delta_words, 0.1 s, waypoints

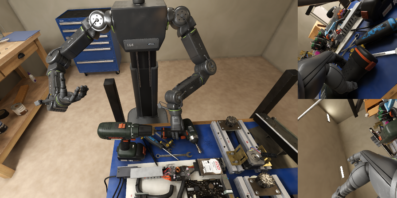R -293 309 405, 36 -91 21, 79 18 -59, 81, tips 13 -11 103, 17 89 104, 3 90 105, -11 90 102, -23 85 87. L 115 666 406, 15 99 5, 3 -6 100, 39, tips 13 -13 104, 19 -65 105, 4 -64 105, -9 -36 47, -18 -35 43. Camera 699, -3 71 71, 100 4 0

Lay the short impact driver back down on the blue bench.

R right 0 tipaway 0t500501500i500500500m500500500r500499500l500502499 L up 1 tipaway 0 close 14t500493499i500503499m500503499r500500500l501501500
